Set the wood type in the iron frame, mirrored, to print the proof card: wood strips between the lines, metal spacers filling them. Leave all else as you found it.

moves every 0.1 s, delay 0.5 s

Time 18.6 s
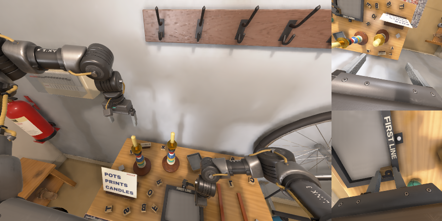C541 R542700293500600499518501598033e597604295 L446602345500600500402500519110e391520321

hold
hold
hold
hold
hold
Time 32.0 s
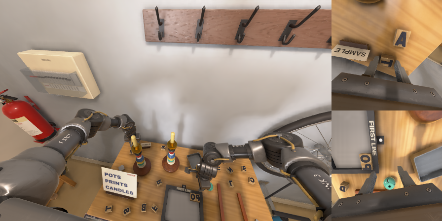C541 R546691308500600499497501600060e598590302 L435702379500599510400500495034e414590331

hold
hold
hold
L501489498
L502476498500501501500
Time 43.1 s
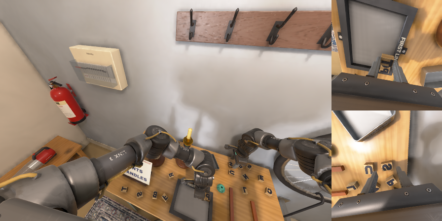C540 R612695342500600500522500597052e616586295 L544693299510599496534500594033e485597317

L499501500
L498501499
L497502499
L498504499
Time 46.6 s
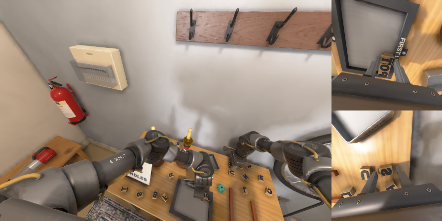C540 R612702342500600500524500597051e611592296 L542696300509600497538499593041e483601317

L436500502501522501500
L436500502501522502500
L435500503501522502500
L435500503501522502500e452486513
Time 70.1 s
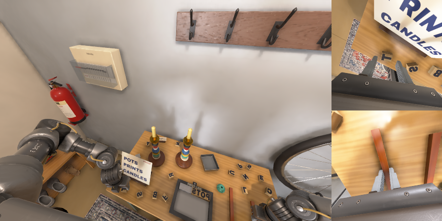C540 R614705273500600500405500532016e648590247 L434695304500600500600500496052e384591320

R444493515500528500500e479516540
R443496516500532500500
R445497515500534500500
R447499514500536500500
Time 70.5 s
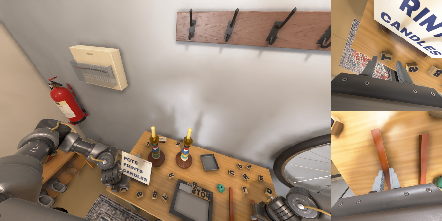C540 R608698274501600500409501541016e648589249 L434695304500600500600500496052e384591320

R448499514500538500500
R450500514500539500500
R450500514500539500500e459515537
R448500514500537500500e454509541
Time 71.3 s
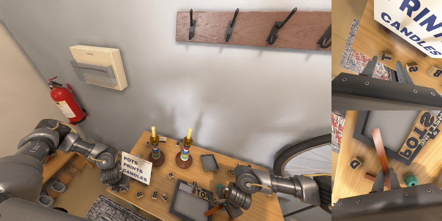C540 R566695285501600500479500598016e622605278 L434695304500600500600500496052e384591320

R474509507500514500500e471500515
R485510503500508500500e484503506
R492509502500504500500
R497507500
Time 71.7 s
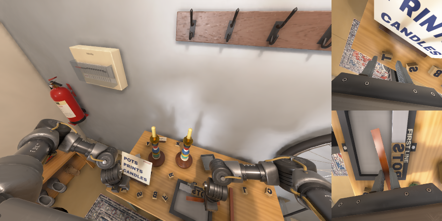C540 R546696290501600500521500598016e603605294 L434695304500600500600500496052e384591320

R499505500
R500503500
hold
hold
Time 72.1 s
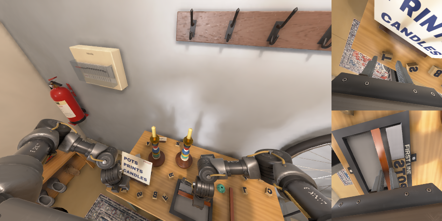C540 R538699292501600500534500594016e594607297 L434695304500600500600500496052e384591320

R500501500500501501500
hold
R501502500
R501503500
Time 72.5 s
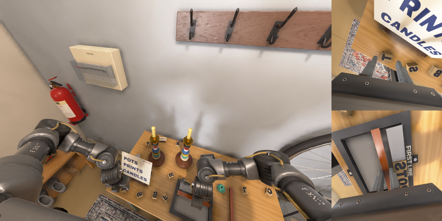C540 R538700292501600500535500594016e594607297 L434695304500600500600500496052e384591320

R500505501
R500507500
R500507500
R500506500
R500505500
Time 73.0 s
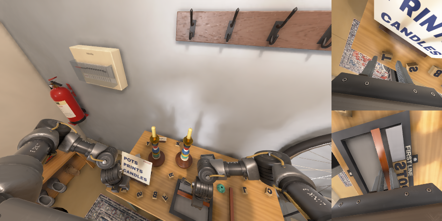C540 R538700292500600500535500593016e594608297 L434695304500600500600500496052e384591320

R500505500
R500504500
R500503500
hold
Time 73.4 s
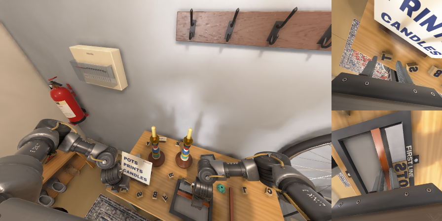C540 R538702293500600500535500593016e594609296 L434695304500600500600500496052e384591320

hold
R500502500500500499510
R500502500500500499505
hold
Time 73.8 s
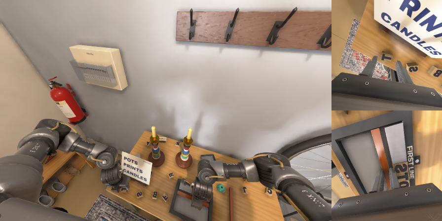C540 R538703293500600500535500594016e594609295 L434695304500600500600500496052e384591320

hold
R501498501499500500500
R501492501
R499490499
R495492497
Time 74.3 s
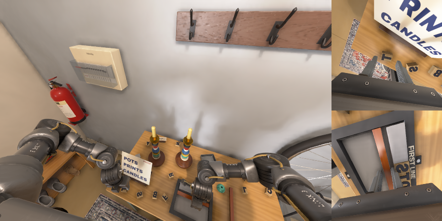C540 R538703293501600500536500593021e594609296 L434695304500600500600500496052e384591320

R491497493500500500479
R488500490
R490503490
R494505493
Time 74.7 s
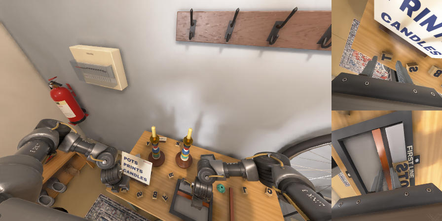C540 R538700292501600499536501593021e594608296 L434695304500600500600500496052e384591320

hold
R500503499
hold
hold
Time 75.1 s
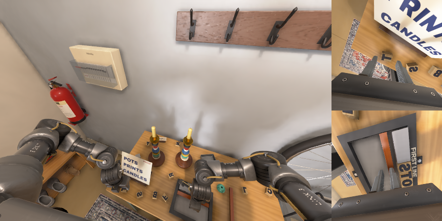C540 R534700289501600499536501593003e591609297 L434695304500600500600500496052e384591320

hold
R500502500
R500504500
R500507500501500500500
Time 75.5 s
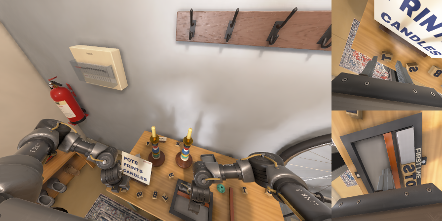C540 R534700288501600499536501593000e590610296 L434695304500600500600500496052e384591320

R500507501
R501506503
R502504504500500501500
R502502505
R502501505
R502501506
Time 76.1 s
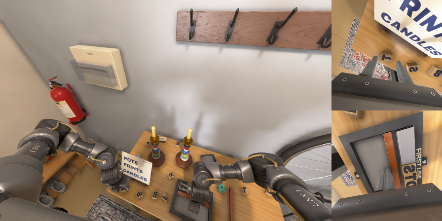C540 R534702288501600500536500593000e590611296 L434695304500600500600500496052e384591320

R502501506
R502501505
hold
hold
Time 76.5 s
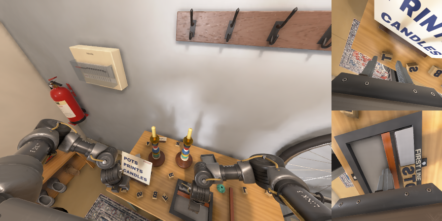C540 R534703290500600500535500594000e591611296 L434695304500600500600500496052e384591320

hold
R500500500
R500499499
R500493499
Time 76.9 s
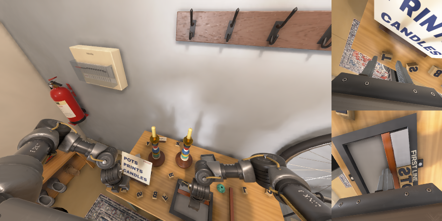C540 R535703292500600500535500594000e592610296 L434695304500600500600500496052e384591320

R502488501
R513485507500498500500e512482507
R528486513500497500540e525477504
R545488521500494500540
R555490527500492500540
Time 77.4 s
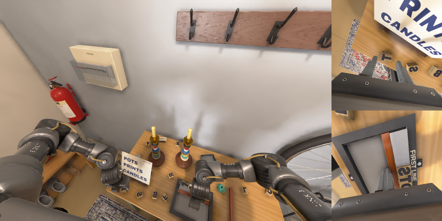C540 R535702292500600500535500593000e592610296 L434695304500600500600500496052e384591320

R561492532500490500537
R561493533500489500500
R558493535500487500500
R555491536500485500500e527470493
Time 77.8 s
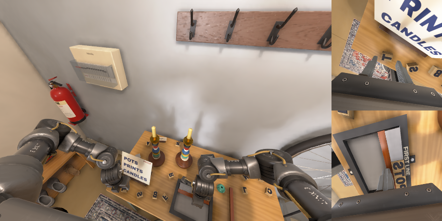C540 R543696295500600500533500594008e601602297 L435695304501600500600499496052e384591320

R554492537500483500500
R555494537500482499500
R557498534500485500500
R561501532500488500500
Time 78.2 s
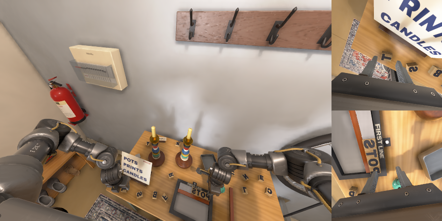C540 R565692308500600500519500598052e618592292 L434695304500600500600500496052e383591320

R563504529500491500500
R561506527501493500500
R554507523501495499500
R547508519501496499500
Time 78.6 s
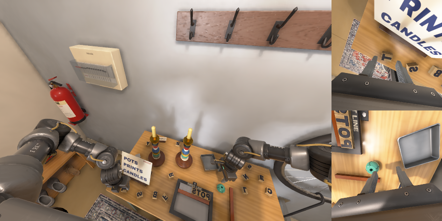C540 R587689322500600499497501600052e624584290 L434695304501600500600499496052e384591320

R534509514
R525509510500499499500
R515509506500499500500
R509507503
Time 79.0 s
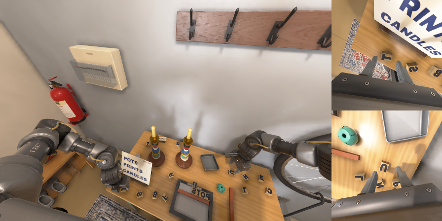C540 R612690334500600499485500599052e625583289 L434695304500600500600500496052e384591320

R504506501
hold
hold
hold
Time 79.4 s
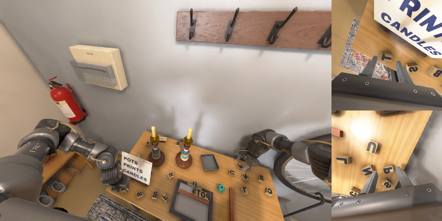C540 R624693339500600500482500598052e621586292 L434695304500600500600500496052e384591320

R500507500
R500513500500500499500
R499518499
R499517500
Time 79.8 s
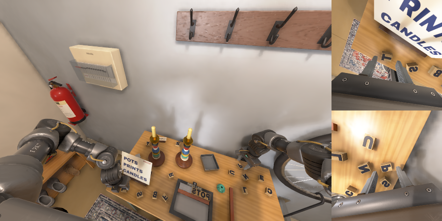C540 R626695340500600500481500598052e620587292 L434695304500600500600500496052e384591320

R500513500
R501509500
hold
hold
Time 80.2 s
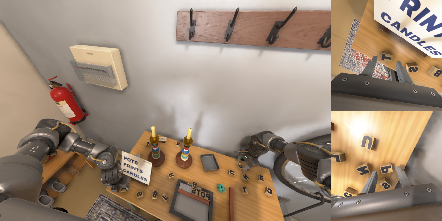C540 R626699340501600500481500598052e618590293 L434695304500600500600500496052e384591320

hold
R500501500500500500460
R500501500500500500460
R500501500500500500460
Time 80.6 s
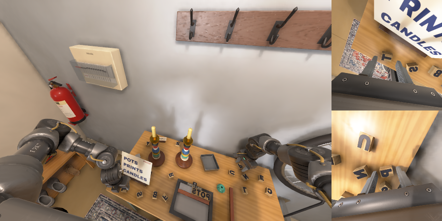C540 R626702340501600500481500598052e615593293 L434695304500600500600500496052e384591320

R500502500500500500465
hold
hold
hold
hold
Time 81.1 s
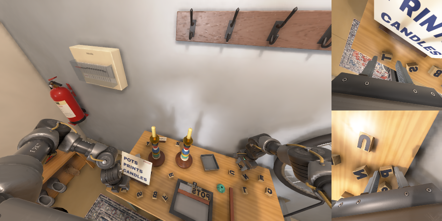C540 R626702340501600500481500598034e615593293 L434695304500600500600500496052e384591320

R499492500500499500500
R497483499500496500500e517476497
R490475493500486500500
R480475483499475501500
R472478477499466501500
R468484474500462501500
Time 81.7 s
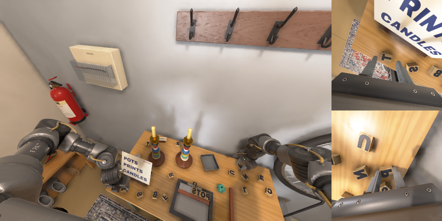C540 R626701339501600500481501598033e616592293 L434695304500600500600500496052e384591320

R465489472500460500500e515483491
R464492471500460500500e511488493
R463494471499461501500e507492495
R463496470499461501500e505496496
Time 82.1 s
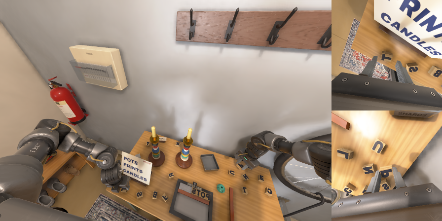C540 R619692334501600500453501588033e625581290 L434695304500600500600500496052e384591320

R462497471500462501500e502499498
R461499470500462501500
R460500470500462501500
R460501470500462500500
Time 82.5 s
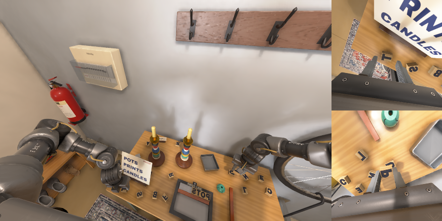C540 R605687323501600500414501551033e630576287 L434695304500600500600500496052e384591320

R460502470499463500500e488510509
R459503470499463500500e485512511
R459505470500464501500
R459507470500463501500
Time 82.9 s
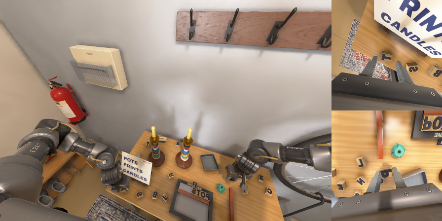C540 R590686311500600500400500500033e629576288 L434695304500600500600500496052e384591320

R460509470499464500500
R460511472500465500500e469521515
R464513475500469501500e472526508
R470516479500474501500e475524505
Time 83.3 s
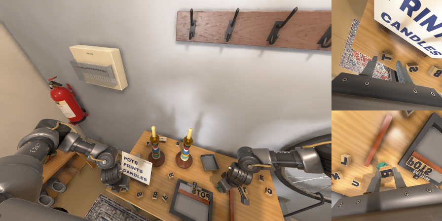C540 R574687299500600500413500451033e623581292 L434695304500600500600500496052e384591320

R478517485500481501500e479518504
R486517490500487500500e484514502
R492515495500493500500
R496512497500497500500
